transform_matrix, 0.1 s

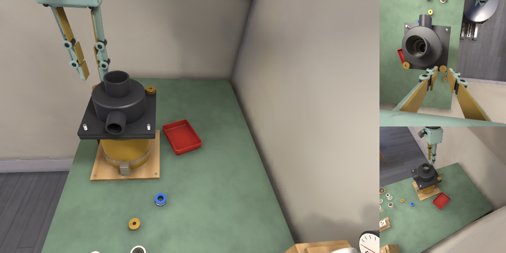R 781 -407 266, -1 -3 -100, 5 100 -3, 36. Camera 250 -584 581, 70 -13 -70, -10 -99 9
matrix: -0.999 0.051 -0.012 0.781 0.051 0.998 -0.026 -0.407 0.011 -0.026 -1.000 0.266; gripper: 0.036

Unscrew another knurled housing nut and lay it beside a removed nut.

matrix: -0.993 0.111 -0.026 0.780 0.112 0.993 -0.028 -0.407 0.023 -0.031 -0.999 0.237
